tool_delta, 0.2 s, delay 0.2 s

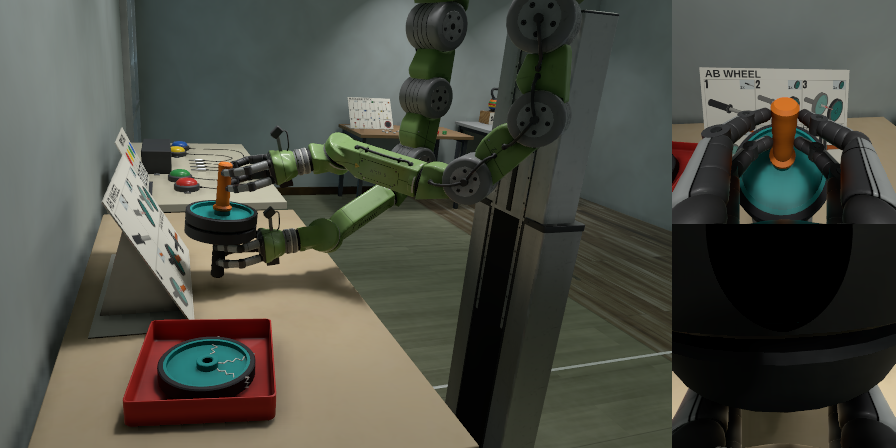R -238 454 1129, -95 12 -28, -28 0 96, 22, tips 19 -19 146, 18 19 146, -18 20 146, -18 -20 146. L -217 278 1133, -95 24 -19, -20 -1 98, 28, tips 18 22 146, 18 -22 147, -18 -20 147, -18 20 146. Base. Camera 536, 2 31 95, 100 -7 0

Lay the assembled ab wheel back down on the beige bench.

R502499499500499501485t500531483i501457474m501456473r501544472 L509467443500501500523t500513500i500487499m500485499r500515499 B500500500
